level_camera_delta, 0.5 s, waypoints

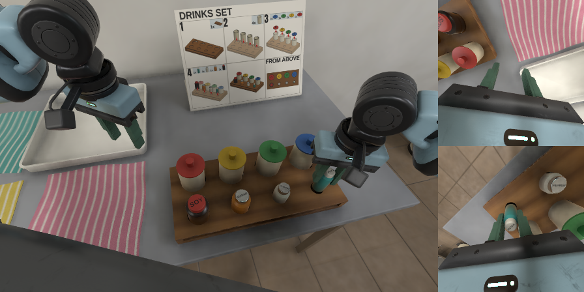R 237 401 225, 0 100 -1, -98 0 20, 26. L -188 315 269, 0 100 1, -93 0 38, 49. Base. Head 12 52. Camera 490, 0 79 62, 100 0 0

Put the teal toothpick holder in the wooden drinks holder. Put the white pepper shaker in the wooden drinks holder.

R499513500500500500496 L500500500 E500500
